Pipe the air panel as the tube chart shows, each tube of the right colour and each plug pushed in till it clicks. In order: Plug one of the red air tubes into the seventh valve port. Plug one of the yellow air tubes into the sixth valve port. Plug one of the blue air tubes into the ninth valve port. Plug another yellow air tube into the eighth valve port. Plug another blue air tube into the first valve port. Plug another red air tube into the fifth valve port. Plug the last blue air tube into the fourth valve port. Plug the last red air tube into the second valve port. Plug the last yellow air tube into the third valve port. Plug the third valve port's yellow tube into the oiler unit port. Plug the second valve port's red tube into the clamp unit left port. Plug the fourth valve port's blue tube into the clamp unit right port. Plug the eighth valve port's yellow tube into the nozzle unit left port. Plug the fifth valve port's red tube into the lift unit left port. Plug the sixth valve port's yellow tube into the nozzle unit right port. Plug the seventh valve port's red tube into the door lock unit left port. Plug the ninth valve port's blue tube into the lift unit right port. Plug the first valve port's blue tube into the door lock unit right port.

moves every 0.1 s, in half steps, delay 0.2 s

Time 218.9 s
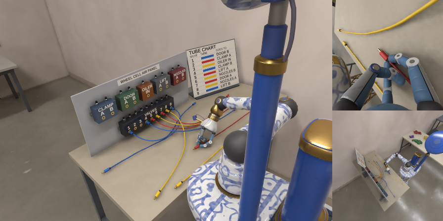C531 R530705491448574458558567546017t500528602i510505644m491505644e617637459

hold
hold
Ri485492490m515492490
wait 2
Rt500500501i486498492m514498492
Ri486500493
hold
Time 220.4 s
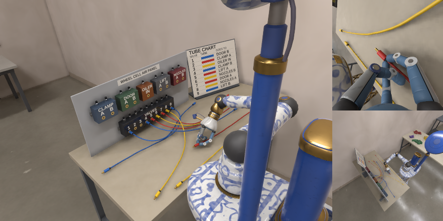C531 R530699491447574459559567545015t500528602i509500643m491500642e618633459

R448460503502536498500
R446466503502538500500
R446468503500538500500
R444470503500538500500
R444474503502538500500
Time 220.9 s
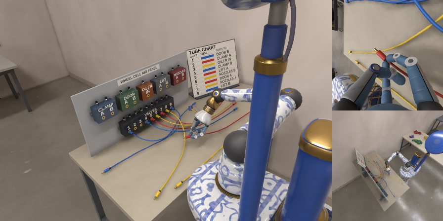C531 R517688493439576477571565526015t500528602i509500643m491500642e618623457

R444476503502540500500
R442478503500540500500
R438482504500538500500
R438488506502538500500
R436492506502538498500
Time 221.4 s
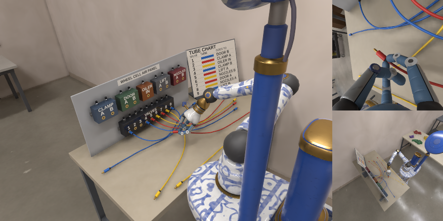C531 R502682495436577500577564499015t500528602i509500643m491500643e609604459

R434496506500540498500
R434498506500540498500
R434498506500538500500
R434496508500538500500
R432494510502540498500e316436439
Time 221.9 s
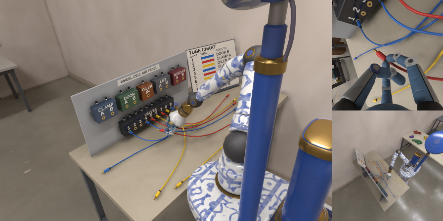C531 R486682497441578519574562475015t500528602i509500643m491500643e582579459

R433492512502540498500e334462434
R433496514502540498500
R431500518502538498500
R433508526502528498500
R442518534502518498500
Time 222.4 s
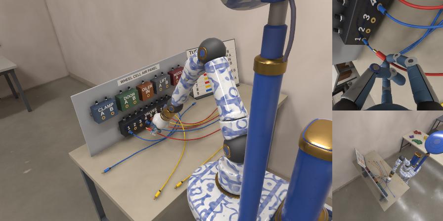C531 R467682501452579539559562448015t500528602i509500643m491501643e531565444

R456524535502512498500
R470522528
R485512517
hold
R500500500
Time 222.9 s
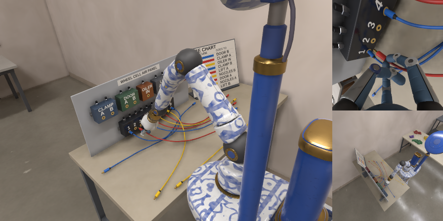C531 R456687508457579544555561443015t500528602i509500643m491501643e516572443

hold
R498502502
R491512511494506494500
R483522521489512489500
R477520525489512491500
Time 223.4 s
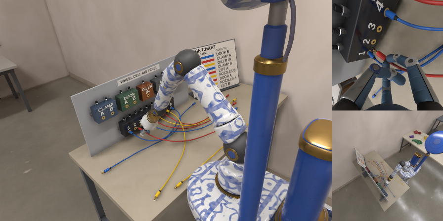C531 R456688509459580543555560442015t500528602i509500643m491501643e515573444

R481510523494508494500
R491502513
R496500504
hold
hold
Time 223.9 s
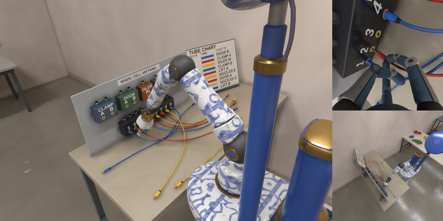C531 R452691513466584541554554435015t500528602i509500643m491501643e511578446

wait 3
R498500500
R496502500
R494500502
R494498506
R494498506
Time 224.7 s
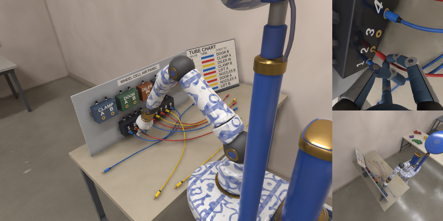C531 R451691514466584542554554436015t500528602i509500643m491501643e510578447

R494500506
R491498511e503506510
R485494515e505508514
R481492519e503510514
R479492519e501510514
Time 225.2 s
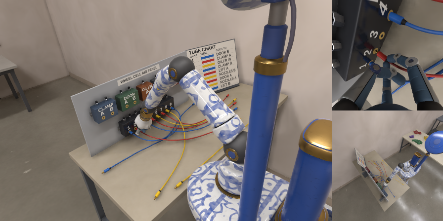C531 R449691516466584541555553435015t500528602i509502643m491503643e511580449

R479494521e501512514
R479498521e499514514
R485500517e499510510
R489498513e498506506
R496500502e502498500
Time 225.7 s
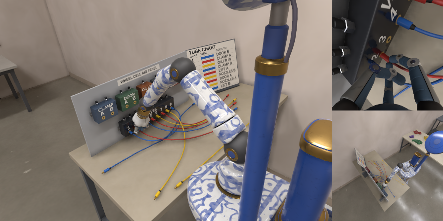C531 R447690519467585541555553435020t500528602i509509644m492510644e511581451

R506502494t500500498e504492494
R511506487502500502500e502492492
R515508485i486496493m513493492e499492490
R511506487i487500494m513498493e500494492
hold
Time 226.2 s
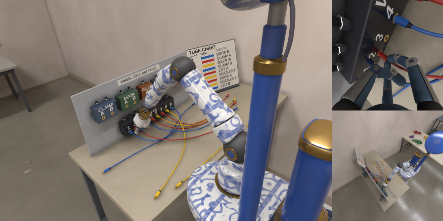C531 R448691517466584542554554436015t500528600i509500643m491502643e512580450

hold
hold
hold
hold
Rt500500502i507504501m493504501
Rt500500499i508504499m493504499
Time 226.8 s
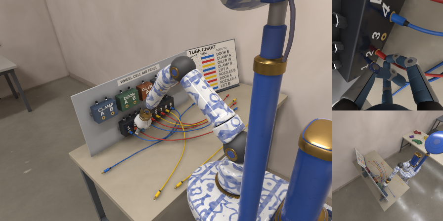C531 R449691516466584542554554436013t500528600i508500642m493502642e512579449

Rm492504499
Ri509507502m490506502
Ri506507504m493506504
Rt500500501i503506504m496504504
Rm499503504
